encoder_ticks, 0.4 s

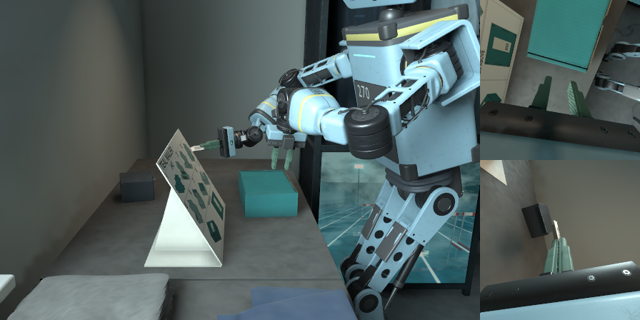R joints 77 52 -105 86 -70 -38 63, 613 -277 155, 93 36 -9, 11 -1 99, 0. L joints 75 37 -74 118 67 -83 -15, 397 88 180, 8 -26 -96, -100 -1 -9, 30. Torso joints 488. Base. Camera 671 1358 540, -11 -96 -26, -99 12 1
2923,2636,848,3031,1250,1621,2768,0,2897,2472,1210,3387,2811,1108,1881,30,488,0,0,2048

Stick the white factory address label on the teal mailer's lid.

2922,2630,849,3019,1244,1624,2779,0,2898,2467,1209,3377,2812,1109,1877,30,488,-41,30,1983
